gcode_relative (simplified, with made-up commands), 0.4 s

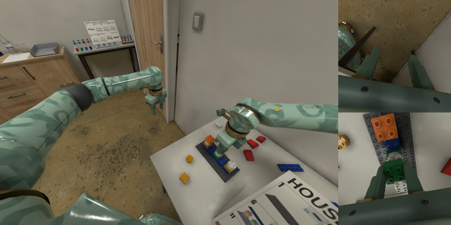R 459 -113 859, -1 0 -100, 76 -64 -1, 31. L 588 236 853, 1 0 -100, 94 -34 1, 52. Base. Camera 174 26 1301, 66 23 -71, 32 -95 0

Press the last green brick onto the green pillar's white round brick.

T1 G91 G1 X1.7 Y1.7 Z-10.1 A-0.3 B-0.6 C0.0 S21.1
